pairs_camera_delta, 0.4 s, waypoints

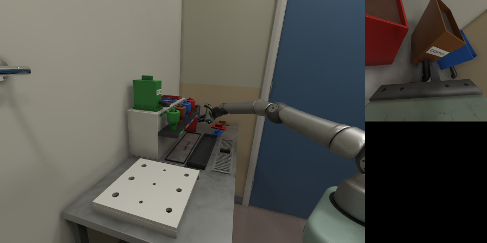R 127 -16 1284, -63 29 72, 22 -82 53, 18. Base. Camera 437, 3 -95 -31

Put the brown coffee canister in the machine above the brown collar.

position x=-3 y=-38 z=-18 rotation rx=-0.3 ry=+0.0 rz=+0.0 grip=-10
